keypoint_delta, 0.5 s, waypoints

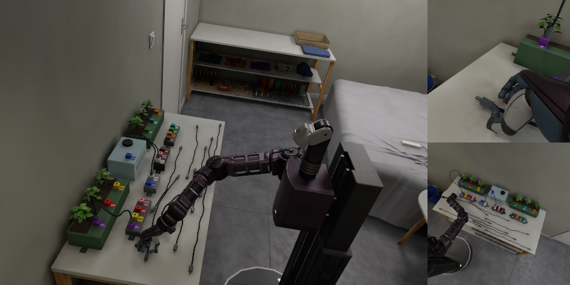R -131 1064 759, -2 89 -46, -100 0 4, 10, tips 14 23 90, 15 55 90, 5 37 62, -8 34 55, -18 33 50. Base. Camera 1075, 7 57 82, 99 -12 0

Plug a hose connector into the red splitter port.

R500516499504499500495499500t500500501i499501501m500500501r500500501l501500501 B500500500
